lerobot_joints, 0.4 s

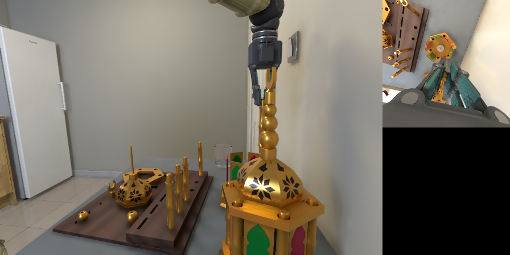R joints 120 15 43 51 -43 -83 -43, 984 -186 317, -1 1 -100, 89 -45 -1, 12. Torso joints 581. Base. Camera 637 -674 334, 27 95 -16, 96 -28 -3
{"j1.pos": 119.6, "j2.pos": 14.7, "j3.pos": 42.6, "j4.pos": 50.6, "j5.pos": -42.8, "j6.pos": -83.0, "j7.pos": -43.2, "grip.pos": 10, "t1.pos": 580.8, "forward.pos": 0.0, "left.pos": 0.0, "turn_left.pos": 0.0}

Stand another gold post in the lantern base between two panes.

{"j1.pos": 117.7, "j2.pos": 14.5, "j3.pos": 41.9, "j4.pos": 47.6, "j5.pos": -43.1, "j6.pos": -82.7, "j7.pos": -45.3, "grip.pos": 7, "t1.pos": 580.9, "forward.pos": 0.2, "left.pos": 0.0, "turn_left.pos": 0.0}
